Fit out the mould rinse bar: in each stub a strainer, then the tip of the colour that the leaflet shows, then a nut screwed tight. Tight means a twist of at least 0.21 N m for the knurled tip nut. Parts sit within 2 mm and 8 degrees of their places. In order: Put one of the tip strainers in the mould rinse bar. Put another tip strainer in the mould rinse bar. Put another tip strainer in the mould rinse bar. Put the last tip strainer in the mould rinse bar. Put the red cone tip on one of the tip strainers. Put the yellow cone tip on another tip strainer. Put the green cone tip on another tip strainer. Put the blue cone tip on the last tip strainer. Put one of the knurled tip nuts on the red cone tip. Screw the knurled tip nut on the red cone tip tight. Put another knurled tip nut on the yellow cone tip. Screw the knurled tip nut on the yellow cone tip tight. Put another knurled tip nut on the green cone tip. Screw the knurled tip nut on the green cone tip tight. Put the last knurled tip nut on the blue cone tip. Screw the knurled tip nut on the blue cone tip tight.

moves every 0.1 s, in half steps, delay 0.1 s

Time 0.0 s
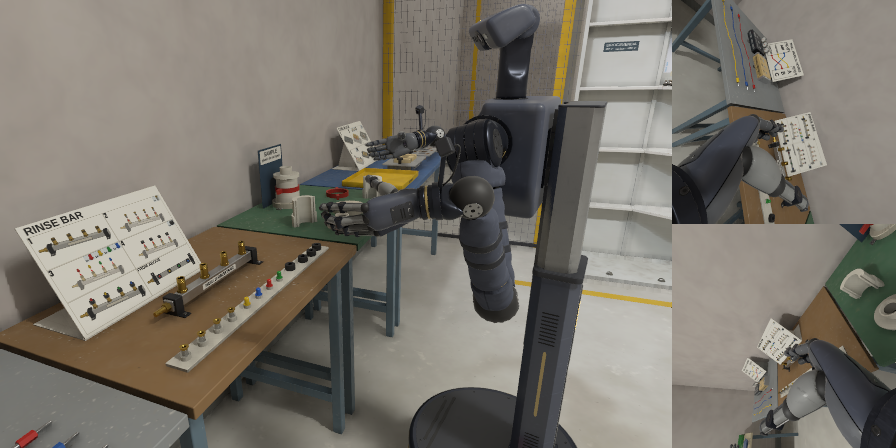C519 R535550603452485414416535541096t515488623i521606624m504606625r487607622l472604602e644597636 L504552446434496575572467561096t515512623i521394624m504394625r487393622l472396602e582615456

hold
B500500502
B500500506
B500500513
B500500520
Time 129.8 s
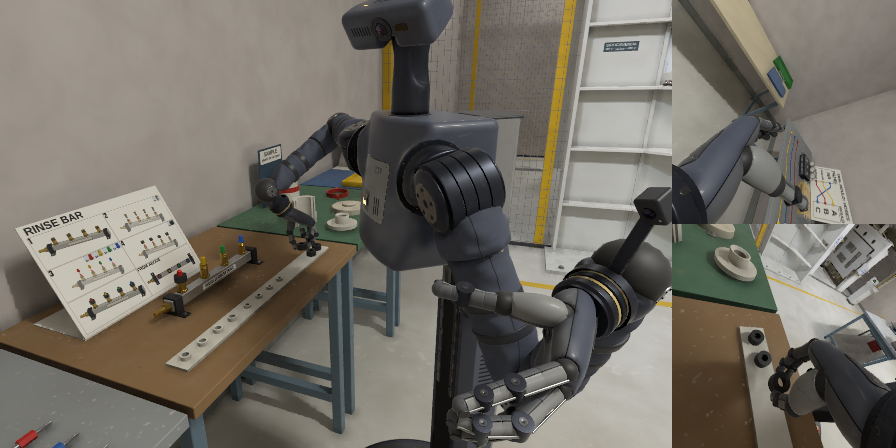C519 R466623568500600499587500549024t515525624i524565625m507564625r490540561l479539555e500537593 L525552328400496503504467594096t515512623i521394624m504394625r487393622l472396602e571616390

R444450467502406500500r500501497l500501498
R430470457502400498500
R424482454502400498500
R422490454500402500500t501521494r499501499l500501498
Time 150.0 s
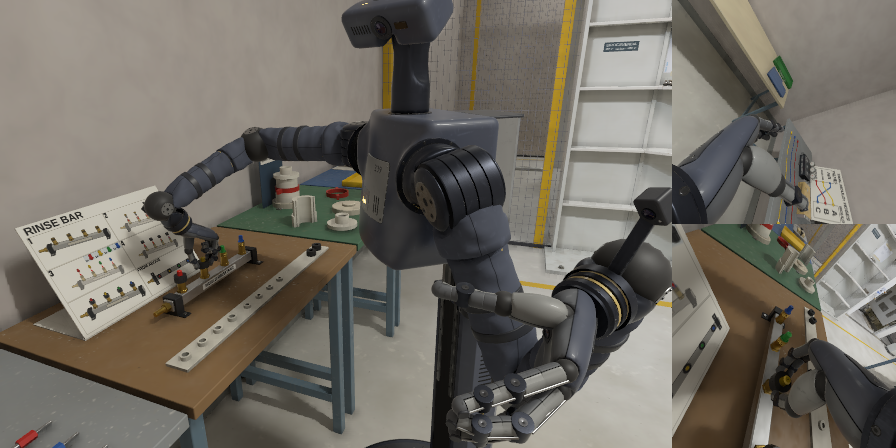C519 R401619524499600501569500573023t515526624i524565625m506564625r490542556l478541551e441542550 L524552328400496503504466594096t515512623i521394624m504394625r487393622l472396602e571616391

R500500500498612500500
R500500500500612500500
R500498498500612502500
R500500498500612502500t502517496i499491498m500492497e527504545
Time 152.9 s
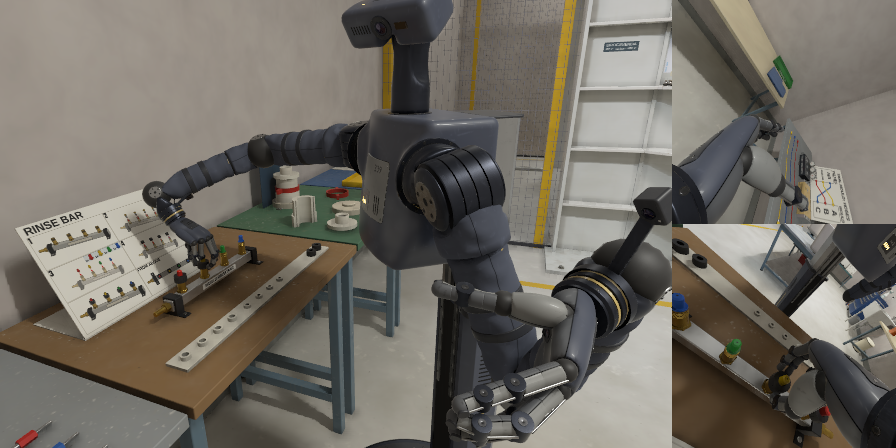C519 R401619523500600500597500478034t515522624i524571625m506571626r490541563l479540557e443548554 L524552328400496503504467594096t515512623i521394624m504394625r487393622l472396602e571616391

R500498502502394498500r500500502
R500500500502394500500r500500501
R500500500502394500500e498464500
R500500502500394500500
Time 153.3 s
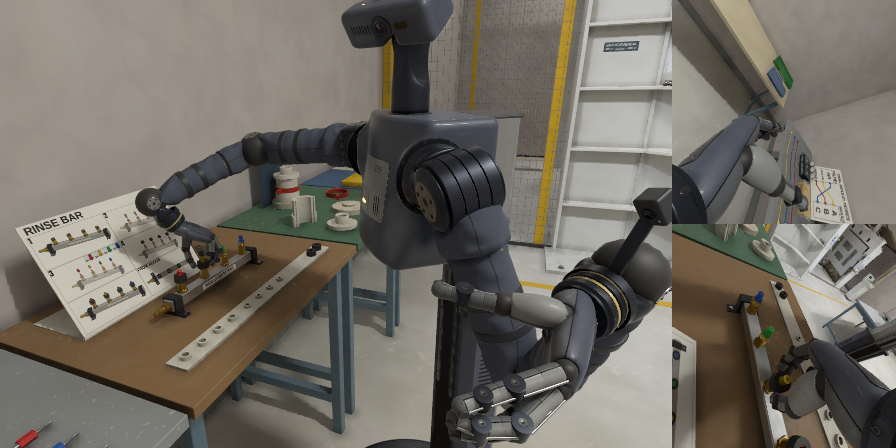C519 R401619523499600500585500553034t515522624i524571625m506571626r490540566l479539559e441545549 L524552328400496503504467594096t515512623i521394624m504394625r487393622l472396602e571616391

R500500502500396500500
R502500502500396500500e518474527
R500500502500396500500
R500500500502396500500
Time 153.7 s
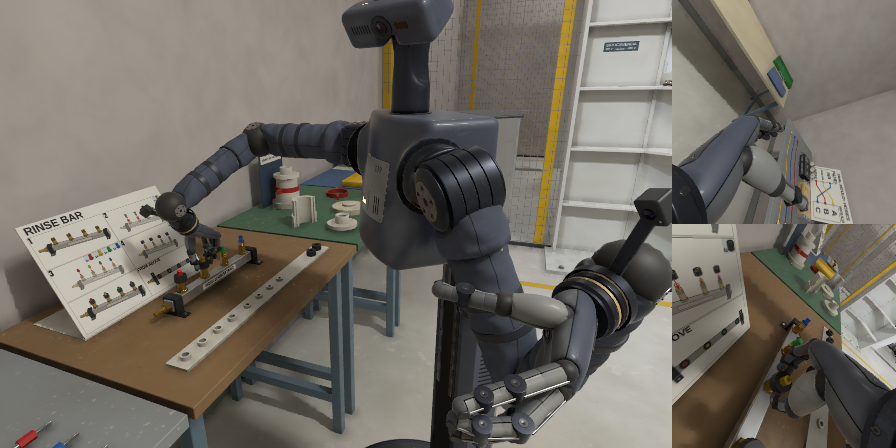C519 R401619524499600500524500597034t515522624i524571625m506571626r490540566l479539559e442539553 L524552328400496503504467594096t515512623i521394624m504394625r487393622l472396602e571616391

R500500500502396500500
R500498500500396500500
R500500500500396500500
R500500500500394500500e570508571
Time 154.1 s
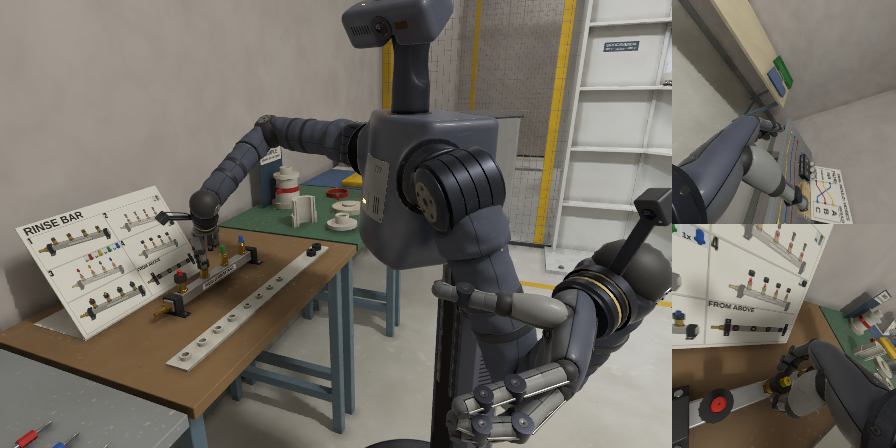C519 R401619524499600500449500586034t515522624i524571625m506571626r490540566l479539559e450535564 L524552328400496503505466594096t515512623i521394624m504394625r487393622l472396602e571616391

R500500500498394500500e583524576
R500500502498396500500
R499500504500398500500
R498500502500410502500
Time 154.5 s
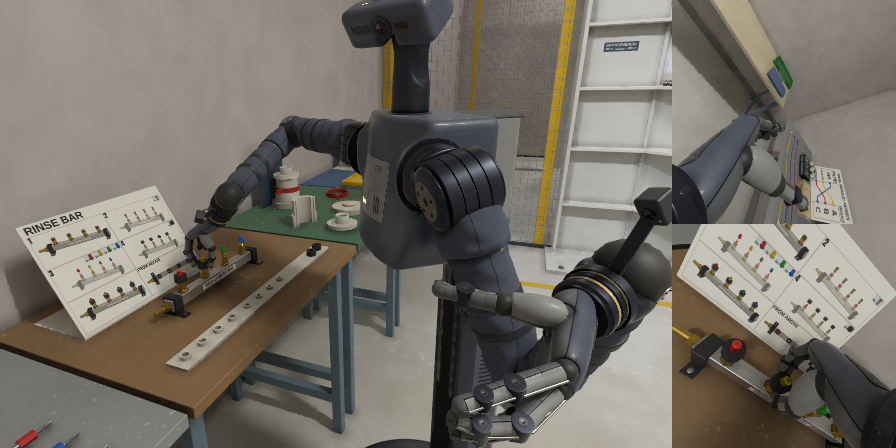C519 R401619523501600499403501526034t515522624i524571625m506571626r490540566l479539559e466538579 L525552328400496503505467594096t515512623i521394624m504394625r487393622l472396602e571616391

R498500502498424502500
R498500500496432499500
R496498501498456500500
R495498503498482502500
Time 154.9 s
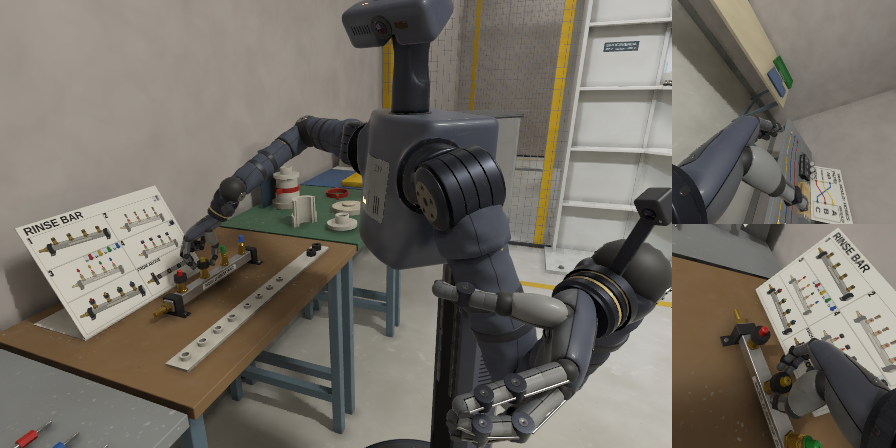C519 R401619523501600500406500466034t515522624i524571625m506571626r490540566l479539559e475539584 L525552328400496503505467594096t515512623i521394624m504394625r487393622l472396602e571616391

hold
R500500500
Rt500502500i500498500m500497500
R500500500500504500500t500505500i500496500m500495500
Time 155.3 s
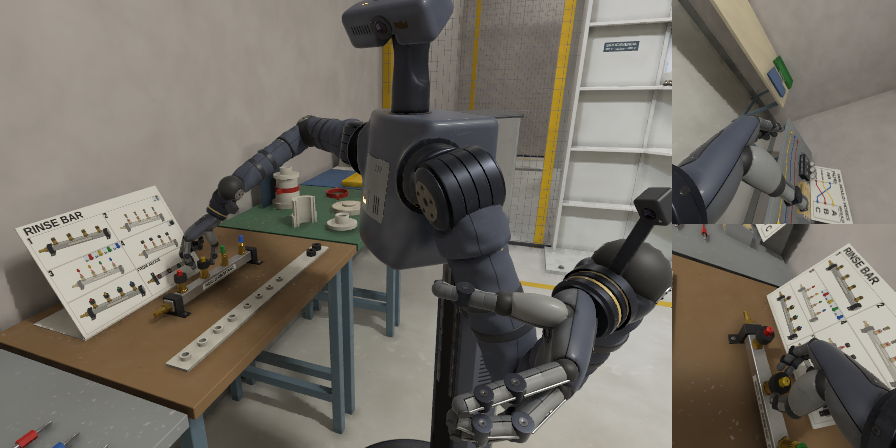C519 R401619523500600499409499459034t515522624i524571625m506571626r490540566l479539559e476539585 L525552328400496503504467594096t515512623i521394624m504394625r487393622l472396602e571616391

R500500500500506500500t500501500m500495500
R500500500500508500500t500499500i500496500m500494500
R498500500500508500500i500496500m500494500
R500500500500508500500i500496500m500499500
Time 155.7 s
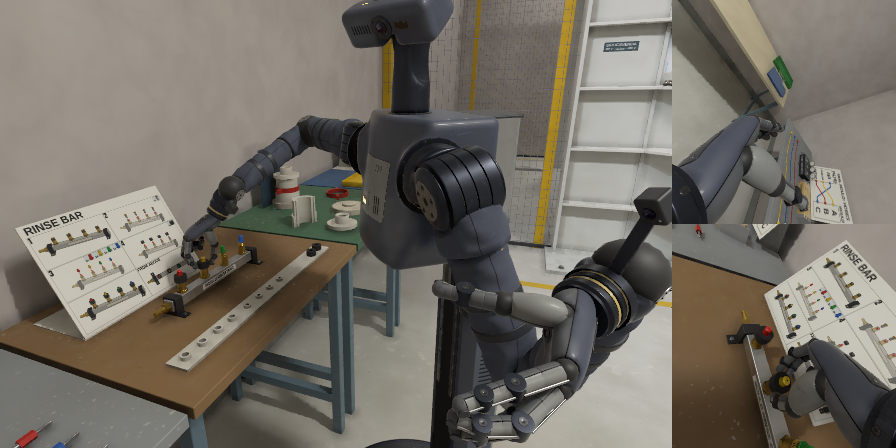C519 R401619523500600499407499462028t515523624i524567625m506566626r490540566l479539559e476539585 L525552328400496503504467594096t515512623i521394624m504394625r487393622l472396602e571616391

R502500500500510498500i499496500
R502502500500524498500t500502500i499500500m500498499
R502502500502544500500t501513497i499495498m500492497r500500499
R502500502502570500500t503527492i498488496m499485494r500500497l500500498e474512486 Le500500498
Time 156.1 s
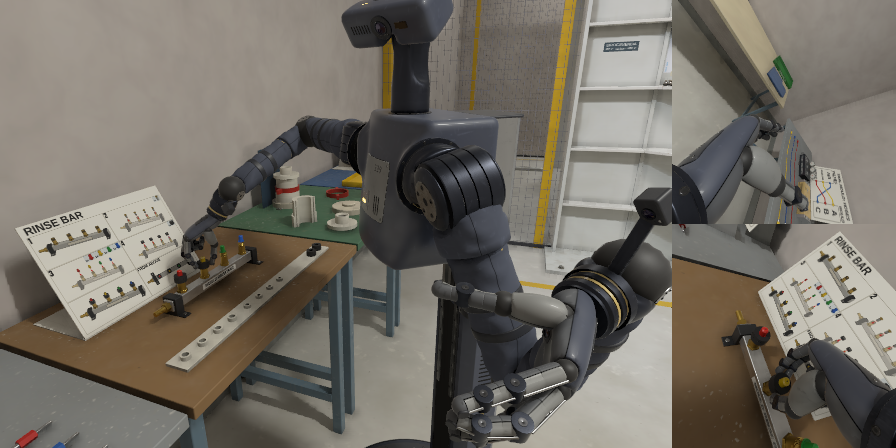C519 R401619523501600499404500472028t515522624i524564626m506565626r490540566l479539559e475539584 L524552328400496503504467594096t515512623i521394624m504394625r487393622l472396602e571616391

R500500502500590500500t505538485i497481493m499479490
R500500500500602500500t504536486r500500497l501500497
R500498500500608500500i497481493r500500497
R500500498500610500500r500500497l501501497
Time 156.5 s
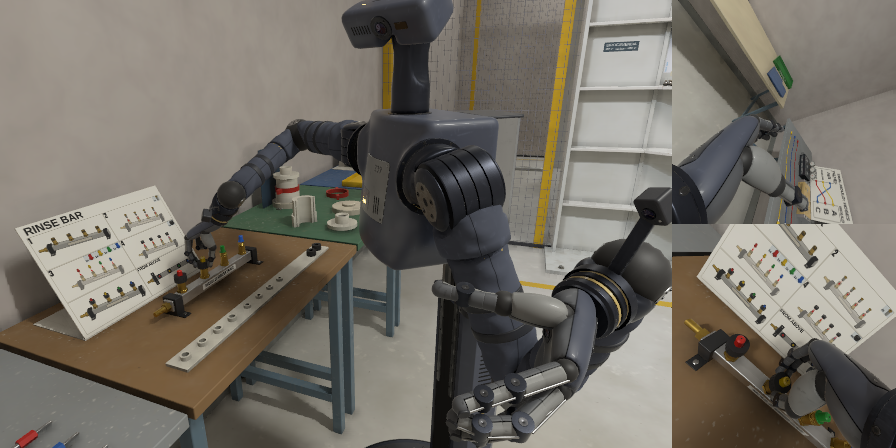C519 R401619524500600499405500531023t515525624i524563625m507563625r490540563l479539557e466541579 L525552328400496503504467594096t515512623i521394624m504394625r487393622l472396602e571616391

R500500498502610500500i497482493r500500497e422502429
R500498498502608500500
R500498498500608498500t505536485r500501497l500500498
R500498498498610498500
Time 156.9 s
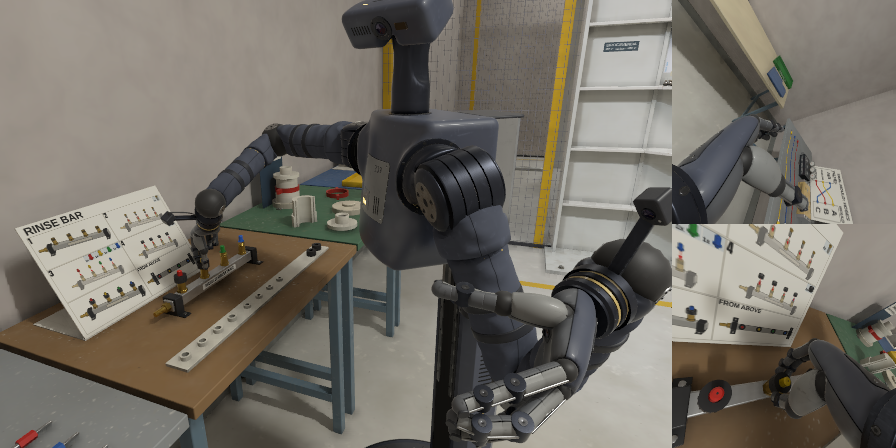C519 R401620524498600500456499590023t514525624i524562625m508563625r490540560l479540554e451543565 L524552328400496503504466594096t515512623i521394624m504394625r487393622l472396602e571616391

R500500498500610500500e462510444
R501500496500608500500t506536485m497479490r499501499l500501499e465492447
R501500496500608500500e470482452
R498498498498610500500
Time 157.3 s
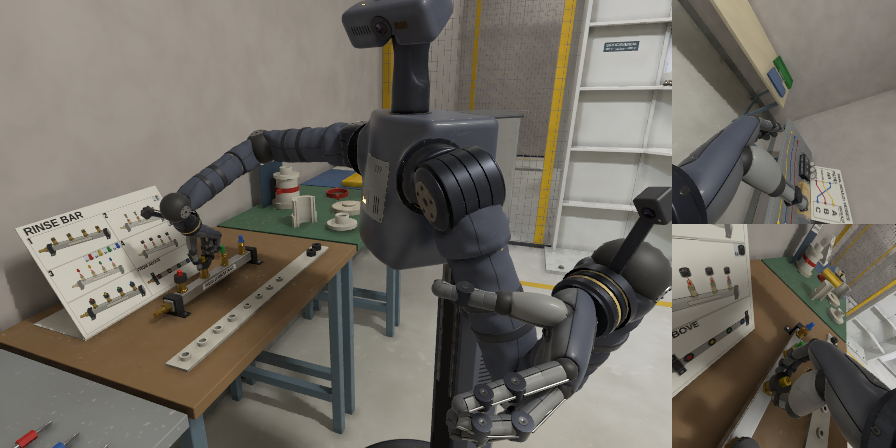C519 R401620524499600501534500594023t515525624i524563625m506563626r490541557l479540552e443544554 L524552328400496503504467594096t515512623i521394624m504394625r487393622l472396602e571616391

R498498498498610500500t502535486m502482491r500501499l500501499e492508482
R499498496498608500500
R499498496500608502500
R498498498500608502500
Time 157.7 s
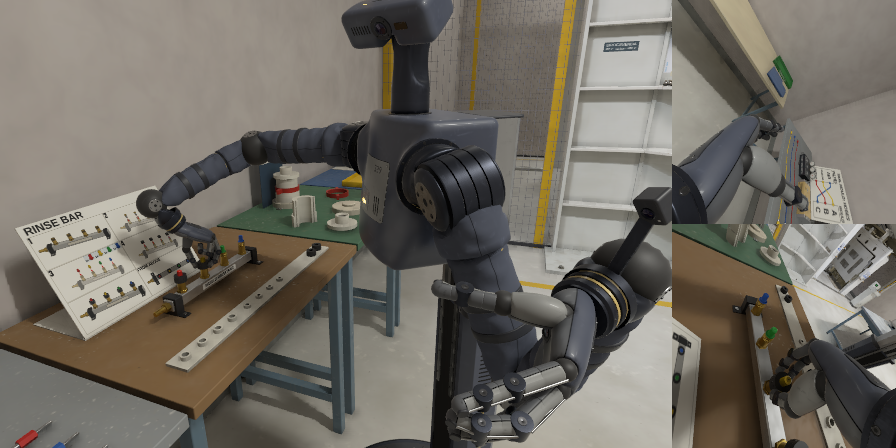C519 R401620524500600501591499541021t517526624i524563625m502562625r490542556l478542551e440545549 L524552328400496503504467594096t515512623i521394624m504394625r487393622l472396602e571616391

R498498498500608502500t500535486i497481493r500501499
R498500500500608502500t499534486m503482491
R500500500498608502500t499531489i497483494m503483492
R500500500498608502500t500529490i497484494m502483492
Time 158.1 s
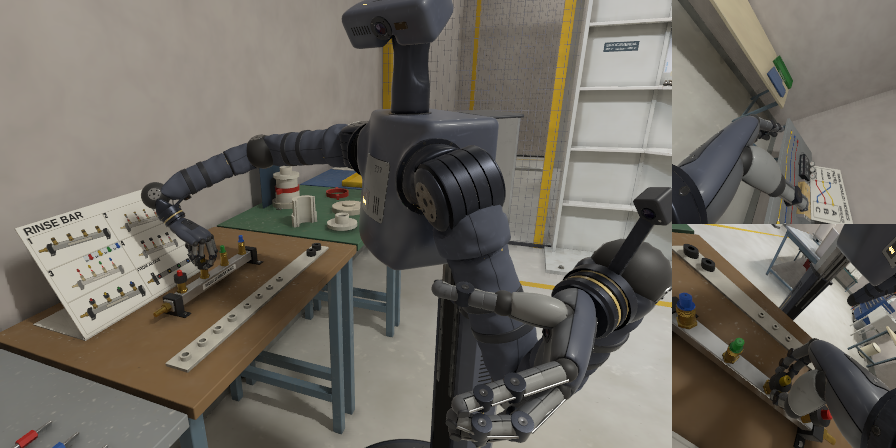C519 R401620523501600502593500464022t516526624i524563625m504563625r490543556l478542551e445548556 L524552328400496503505467594096t515512623i521394624m504394625r487393622l472396602e571616391

R500500500500608502500t504533488i497484494m499480491
R500500498500602500500t507536486i497483494m498479490
R498500498500594502500t511536486i497484494m497478489
R497500497500582502500t515536486i496486494m498477489
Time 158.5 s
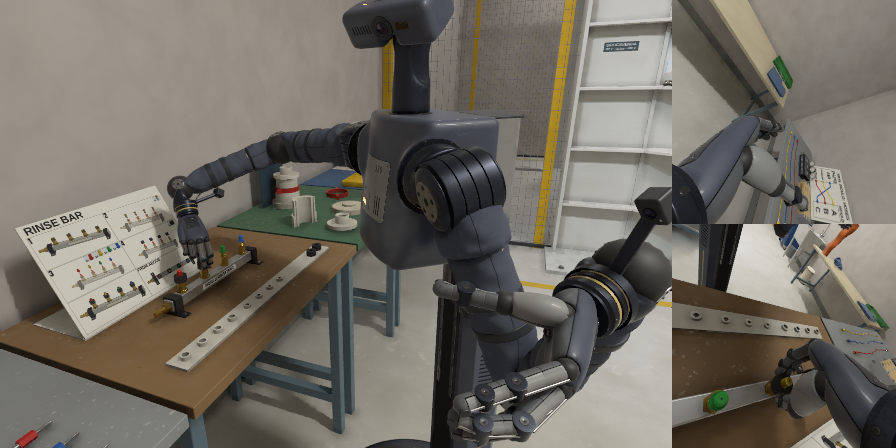C519 R402620523502600501542500409022t506526623i525560624m507565626r490543556l478542551e457548570 L525552328400496503505467594096t515512623i521394624m504394625r487393622l472396602e571616391

R495500497500570502500t516536486i496488495
R496498499500546502500
R500498502500520502500t519536486i496486494
Rt520536485i497484493
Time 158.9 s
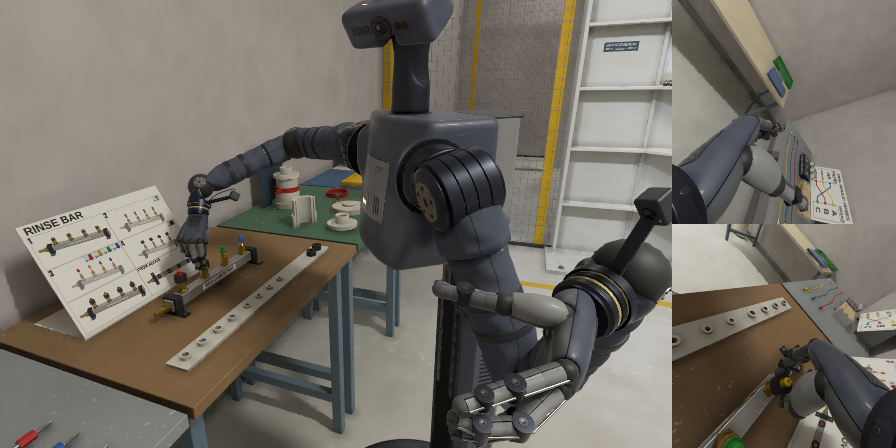C519 R401620523501600500494500400020t504526623i524560625m511563626r490543556l478542551e466546579 L525552328400496503504467594096t515512623i521394624m504394625r487393622l472396602e571616391

Rt522536486m494478489
hold
R502498500502512500500t523536485m493477488
R504500501502528500500
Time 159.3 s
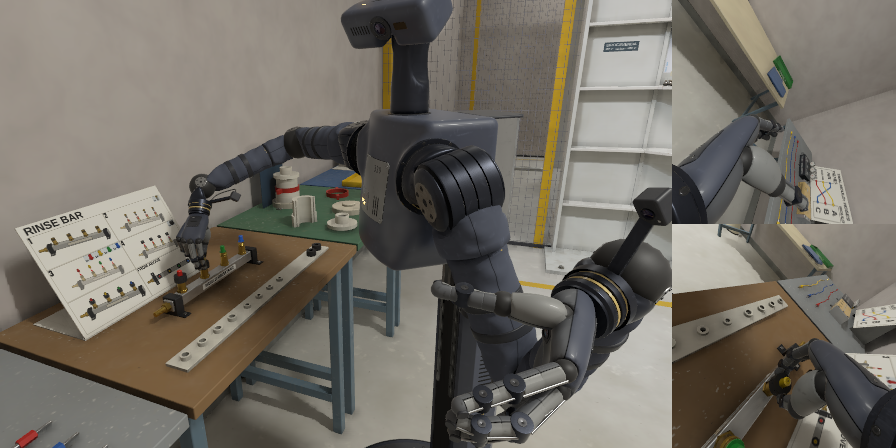C519 R401620523501600499491499400020t505526623i525560624m512563626r490543556l478542551e467546579 L524552328400496503504467594096t515512623i521394624m504394625r487393622l472396602e571616391

R504498501500536500500t524537484
R504498501500534500500m493476487
R504498501500524500500
hold
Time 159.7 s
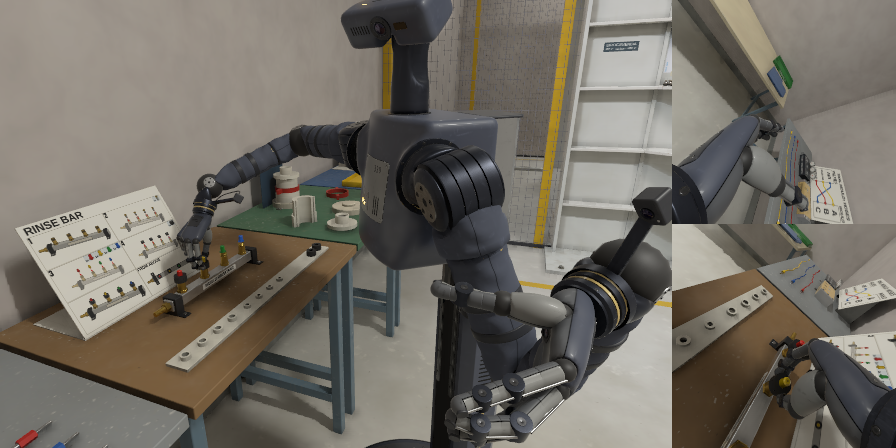C519 R401620523501600499469499405020t505526623i525560624m510563626r490543556l478542551e470545581 L524552328400496503504467594096t515512623i521394624m504394625r487393622l472396602e571616391

hold
R506496501502500500500t520535487i496485494m495477488
R506492499502494498500t511516497i498493498m497490496
R508480500502478498500t499500500i500499500m501501501
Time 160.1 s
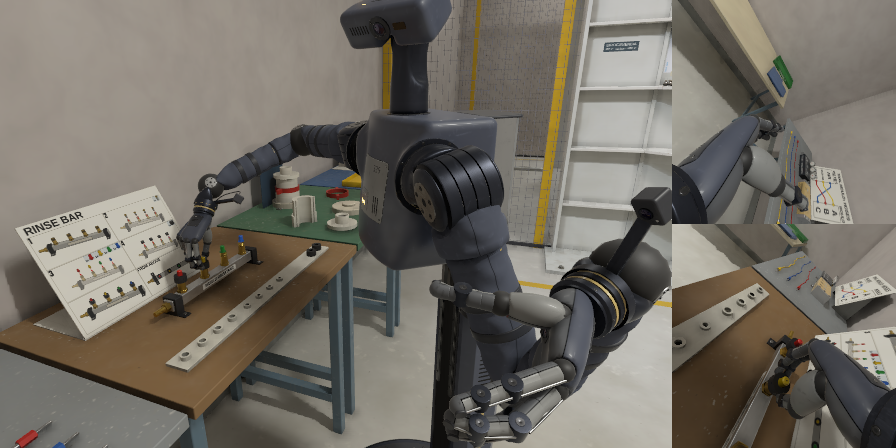C519 R400620523500600499468499405020t506526623i525561625m509562625r490543556l478542551e471545582 L524552328400496503504467594096t515512623i521394624m504394625r487393622l472396602e571616391

R508466500500464500500t499498500i500501500m502503501
R511450505500452500500t499498499i500502499m502503499
R518448512502444500500t500497500i500503500m501503499
R533466526500442500500t504491500i500511500m499511499r500499502l500499501e496488499
